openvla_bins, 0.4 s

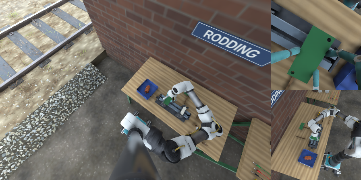R 353 93 1000, 0 37 93, -79 -57 22, 59, tips 0 -47 201, 26 15 200, -26 15 200. Base. Camera 1120, -1 -36 -93

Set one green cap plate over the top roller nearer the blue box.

127 131 136 128 131 129 64 128 128 128 128 128 128 128 128 128 128 128 128
